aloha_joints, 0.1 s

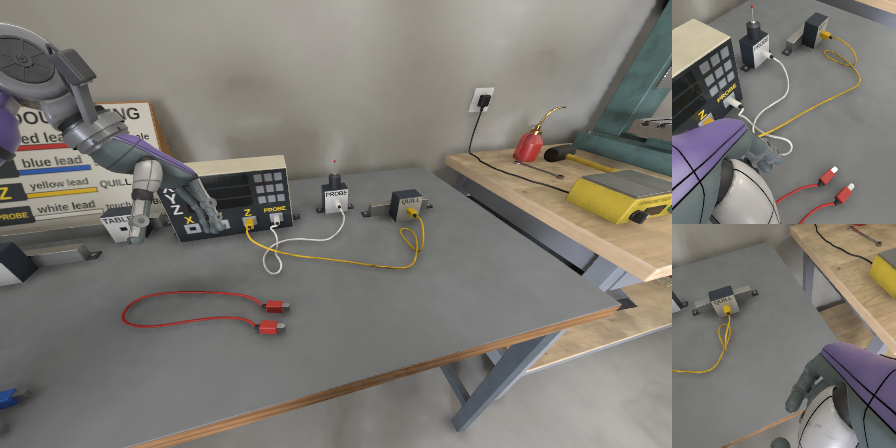R joints 141 77 -72 106 -70 95 -116, 438 -280 254, -25 56 -79, 88 -21 -43, 15, tips 17 26 107, 17 68 108, 6 44 75, -10 40 66. L joints 131 76 -77 101 116 -90 28, 438 287 174, -49 -36 -79, -87 25 42, 96, tips 15 12 123, 21 -106 124, 4 -106 125, -13 -107 122. Torso joints 303. Base. Camera 204 17 381, 80 15 -58, 19 -98 0
[2.287, 1.327, -1.335, 1.756, 2.017, -1.571, 0.492, 1.00, 0.015, 0.012, 0.123, 0.021, -0.106, 0.124, 0.004, -0.106, 0.125, -0.013, -0.107, 0.122, 2.467, 1.349, -1.250, 1.856, -1.222, 1.661, -2.022, 0.16, 0.017, 0.026, 0.107, 0.017, 0.068, 0.108, 0.006, 0.044, 0.075, -0.010, 0.040, 0.066, 0.303, 0.000, 0.000, 0.000]

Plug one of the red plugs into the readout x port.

[2.287, 1.328, -1.335, 1.757, 2.017, -1.570, 0.492, 1.00, 0.015, 0.012, 0.123, 0.021, -0.106, 0.124, 0.004, -0.106, 0.125, -0.013, -0.107, 0.122, 2.467, 1.349, -1.250, 1.857, -1.223, 1.661, -2.021, 0.16, 0.017, 0.025, 0.107, 0.017, 0.069, 0.108, 0.006, 0.044, 0.075, -0.010, 0.040, 0.066, 0.303, -0.051, 0.023, 0.000]
